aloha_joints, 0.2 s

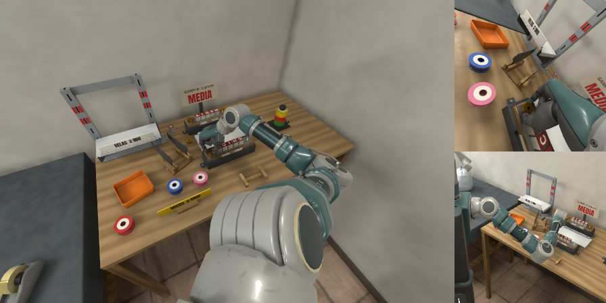R joints -39 47 52 98 74 -62 -25, 315 -572 876, 1 1 -100, 100 -6 1, 9, tips 15 31 124, 15 66 125, 6 43 71, -9 40 63, -21 39 57. Torso joints 724. Base. Head -72 47. Camera 76 -82 1446, 22 -65 -73, -95 -32 0
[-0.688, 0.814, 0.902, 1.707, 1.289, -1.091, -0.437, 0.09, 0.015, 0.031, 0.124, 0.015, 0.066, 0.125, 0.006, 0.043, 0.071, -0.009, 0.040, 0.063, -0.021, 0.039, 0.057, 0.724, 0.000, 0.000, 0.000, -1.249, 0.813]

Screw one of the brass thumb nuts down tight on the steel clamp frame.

[-0.618, 0.714, 0.873, 1.864, 0.864, -1.136, 0.131, 0.00, 0.016, 0.043, 0.120, 0.017, 0.054, 0.122, 0.006, 0.043, 0.068, -0.009, 0.040, 0.060, -0.020, 0.040, 0.055, 0.723, 0.000, 0.000, 0.000, -1.247, 0.813]
